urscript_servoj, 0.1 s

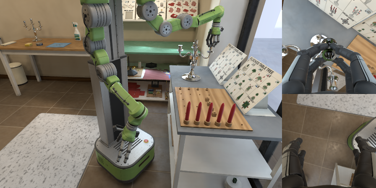R joints 9 -24 47 51 127 101 7, 340 -329 665, -20 -34 -92, -75 66 -8, 126, tips 18 -74 147, 18 74 147, -18 74 147, -18 -74 147. L joints 62 47 44 15 50 -135 142, 359 722 1030, -1 0 -100, 90 -43 -1, 3, tips 20 9 145, 18 -10 145, -18 -9 145, -18 11 145. Torso joints 723. Base. Camera 850 -750 1379, -57 66 -49, 76 65 -1
servoj([0.1484, -0.4204, 0.8188, 0.8913, 2.2208, 1.7566, 0.1178]) # right
rq_move(0) # right
set_thumb([0.018, -0.074, 0.147]) # right
set_index([0.018, 0.074, 0.147]) # right
set_middle([-0.018, 0.074, 0.147]) # right
set_ring([-0.018, -0.074, 0.147]) # right
servoj([1.0798, 0.8179, 0.7747, 0.2550, 0.8647, -2.3496, 2.4844]) # left
rq_move(249) # left
set_thumb([0.020, 0.009, 0.145]) # left
set_index([0.018, -0.010, 0.145]) # left
set_middle([-0.018, -0.009, 0.145]) # left
set_ring([-0.018, 0.011, 0.145]) # left
set_torso([0.723])
set_base([0.000, 0.000, 0.0000])

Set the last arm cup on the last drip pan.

servoj([0.1470, -0.4196, 0.8187, 0.8906, 2.2201, 1.7576, 0.1186]) # right
servoj([1.0795, 0.8161, 0.7677, 0.2596, 0.8591, -2.3418, 2.4794]) # left
rq_move(255) # left
set_thumb([0.019, -0.002, 0.140]) # left
set_index([0.018, 0.007, 0.138]) # left
set_middle([-0.018, 0.008, 0.137]) # left
set_ring([-0.018, -0.006, 0.138]) # left
set_base([0.000, 0.000, 0.0003])
